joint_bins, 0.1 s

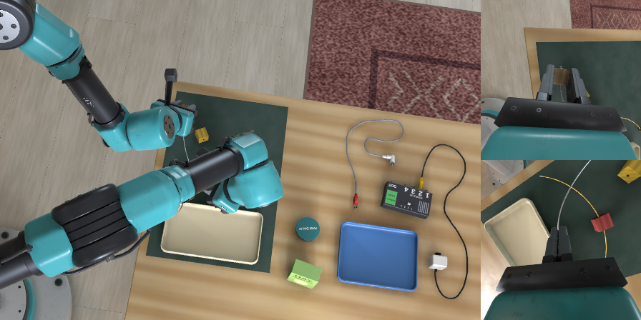R joints -4 68 60 6 72 53, 718 -128 785, -35 39 -85, 74 67 0, 0. L joints -14 63 103 -105 52 -26, 728 82 784, 52 43 -74, 72 -69 10, 24. Camera 515 -551 2142, 20 32 -93, 92 -39 6

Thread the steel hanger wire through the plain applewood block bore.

127 135 117 127 135 126 8 128 132 122 135 131 118 0
